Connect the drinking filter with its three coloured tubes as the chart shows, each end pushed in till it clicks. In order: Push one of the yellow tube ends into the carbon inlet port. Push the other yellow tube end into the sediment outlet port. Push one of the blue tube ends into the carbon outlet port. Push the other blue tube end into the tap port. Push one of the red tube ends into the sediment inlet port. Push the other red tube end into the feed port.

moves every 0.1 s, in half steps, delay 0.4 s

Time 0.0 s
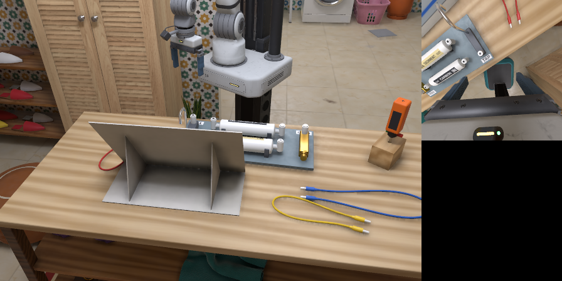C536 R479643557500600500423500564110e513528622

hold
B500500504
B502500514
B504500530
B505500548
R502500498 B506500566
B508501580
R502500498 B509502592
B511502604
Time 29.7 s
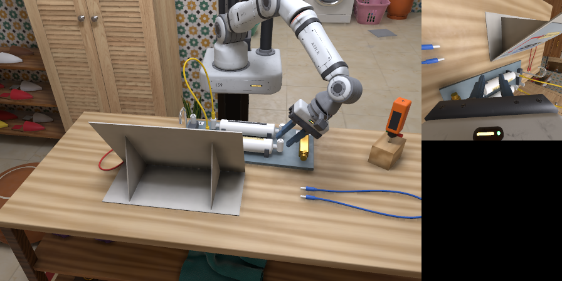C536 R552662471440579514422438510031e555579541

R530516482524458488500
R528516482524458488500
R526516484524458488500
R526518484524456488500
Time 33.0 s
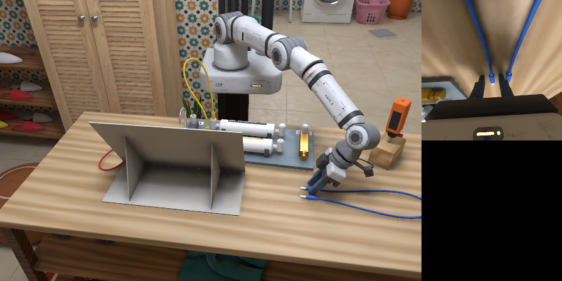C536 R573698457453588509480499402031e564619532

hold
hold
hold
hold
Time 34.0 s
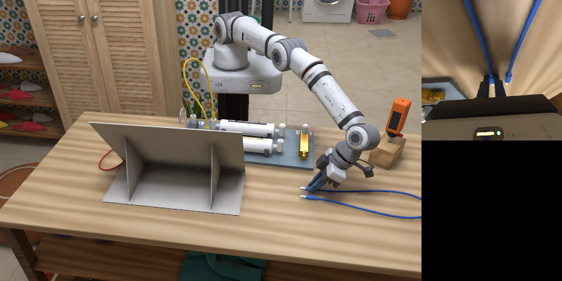C536 R573699456453588509480499402011e564620532

R448400522508504498500
R446406528512500494500
R452418532518494486500
R458432536524488478500
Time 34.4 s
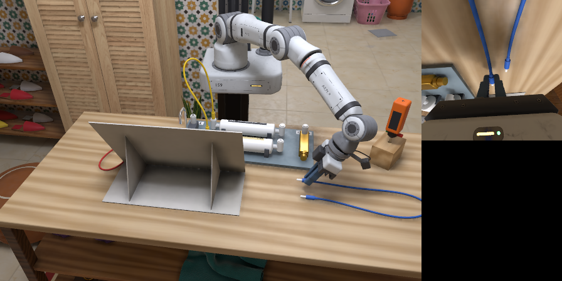C536 R569689458453588511479501402011e562610532

R462444536526486474500
R466452536524484472500
R470460536522484472500
R474464536520482472500
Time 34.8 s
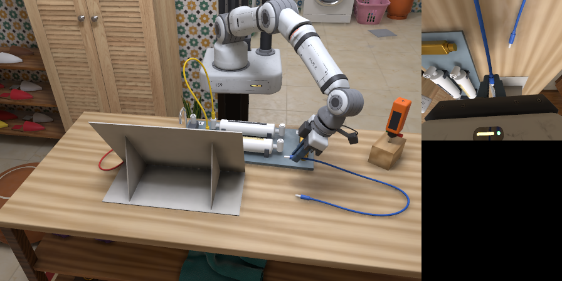C536 R559671464459589518481511403011e555590535

R476470534518482470500
R478474534518484470500
R482478536518484468500
R484482536516484468500
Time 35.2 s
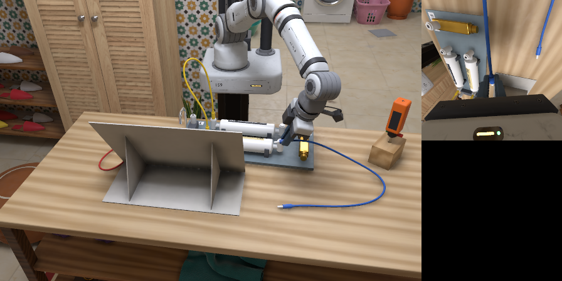C536 R552662471474592529496529404011e546578538

R486486536514484468500
R488488536512484468500
R490490536512484466500
R492492538510484464500
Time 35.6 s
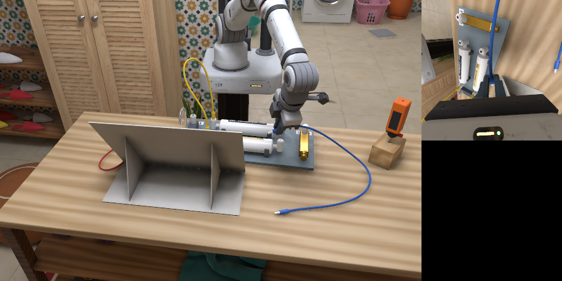C536 R548657479490592538515539409011e539571541

R494494538510484464500
R496496538508484466500
R498500538508486466500
R502502540508486464500
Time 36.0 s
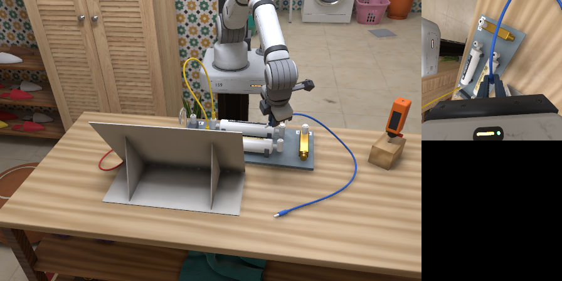C536 R546655486506589545535541416011e533566544

R504504540508488462500
R506508540506488462500
R510510540506490464500
R514512542506490464500
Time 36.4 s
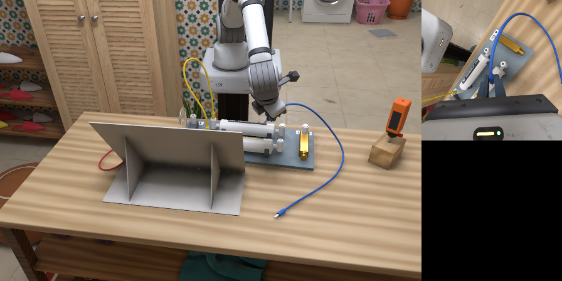C536 R545655494522583552553534422011e528563545

R520518546506490462500
R522522548506490462500
R530526550506490462500
R536530550506490464500
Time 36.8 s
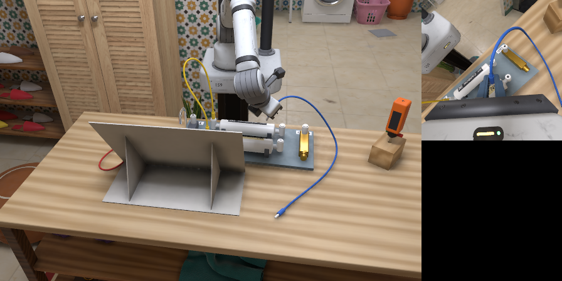C536 R547656502538573557566522428011e524562546

R542536550508490470500
R540536544510492478500
R534530534508492488500
R526522526506494496500
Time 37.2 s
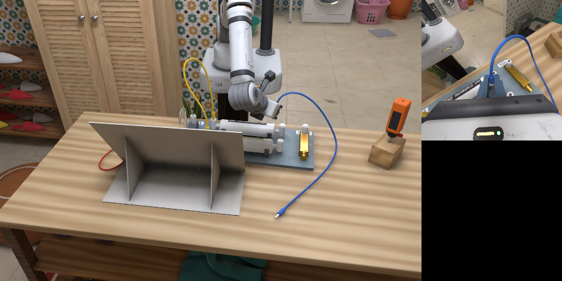C536 R551660510550560562574508433011e522564544

R518514516504496500500
R510508510
R504502504502498500500
R500500502
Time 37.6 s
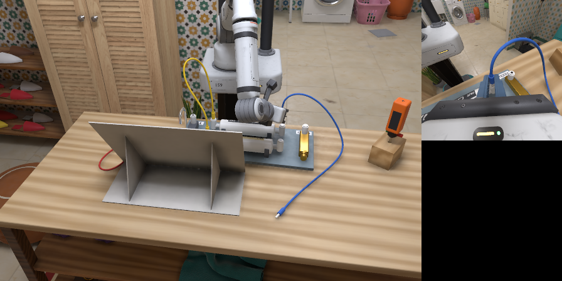C536 R560668520554547569579499439011e525570540

hold
hold
hold
hold
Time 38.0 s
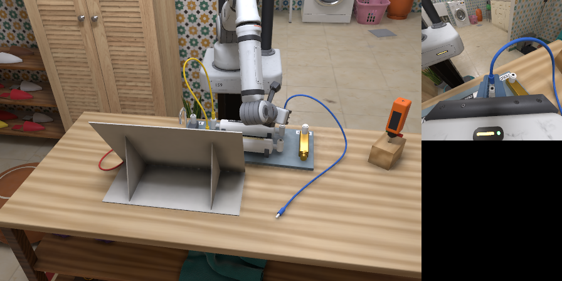C536 R562669522553546571580500440011e527571539

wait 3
R500506502498500502500
R498512504496500502500
R498516504
R498518502
R500518500
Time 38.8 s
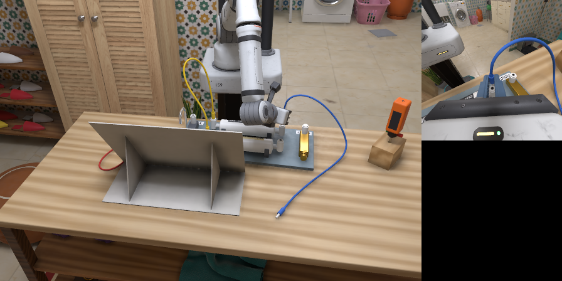C536 R562669522553546571580500440011e527571539

R500516500
R500514500
R500514500
R500516500
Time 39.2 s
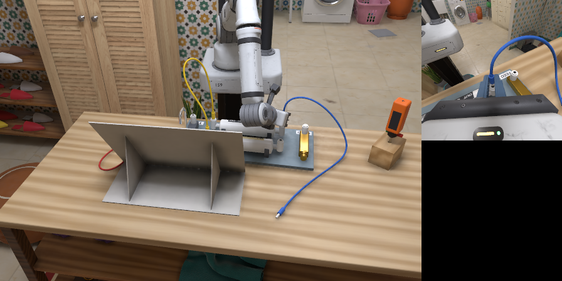C536 R561673522552548571580500440011e527572539

R500520500
R500522500
R500522500
R500520500
